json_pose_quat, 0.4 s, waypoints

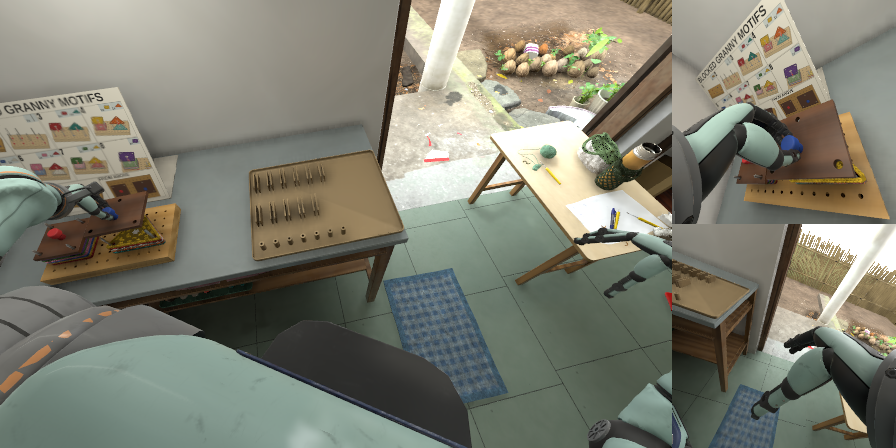R 421 -337 175, -15 40 -91, 94 34 0, 81, tips 13 -10 103, 18 89 104, 3 90 105. L 227 633 152, 8 -4 -100, -49 -87 0, 16, tips 13 -26 104, 18 -56 105, 3 -54 105. Base. Head 20 54. Camera 101 26 617, 48 20 -85, 34 -94 -3
{"right": {"position": [0.421, -0.337, 0.175], "rotation": [0.179, -0.562, -0.798, -0.124], "gripper": 0.081, "thumb": [0.013, -0.010, 0.103], "index": [0.018, 0.089, 0.104], "middle": [0.003, 0.090, 0.105]}, "left": {"position": [0.227, 0.633, 0.152], "rotation": [0.009, 0.967, -0.252, 0.041], "gripper": 0.016, "thumb": [0.013, -0.026, 0.104], "index": [0.018, -0.056, 0.105], "middle": [0.003, -0.054, 0.105]}, "base": [0.000, 0.000, 0.000], "head": [0.347, 0.941]}

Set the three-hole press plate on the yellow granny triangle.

{"right": {"rotation": [0.179, -0.562, -0.798, -0.125]}, "left": {"position": [0.227, 0.634, 0.146], "rotation": [0.007, 0.969, -0.245, 0.040], "gripper": 0.002, "thumb": [0.014, -0.039, 0.100], "index": [0.017, -0.046, 0.103], "middle": [0.003, -0.050, 0.104]}}
